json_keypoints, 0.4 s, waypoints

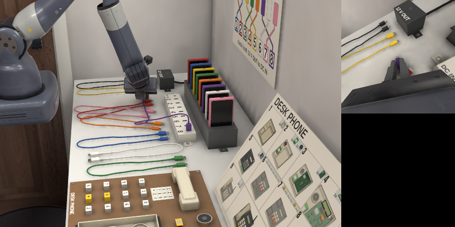R 475 106 816, 17 69 -70, 97 -24 0, 11. Base. Camera 312 -1496 1535, 14 88 -44, 99 -17 -1
{"arm": {"points": [454.3, 23.1, 899.7, 459.8, 109.9, 815.6, 490.3, 102.2, 815.5]}, "base": [0.0, 0.0, 0.000]}

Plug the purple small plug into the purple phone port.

{"arm": {"points": [464.2, 14.9, 970.3, 472.5, 91.8, 878.0, 492.0, 87.3, 878.2]}, "base": [0.1, 0.1, 0.000]}
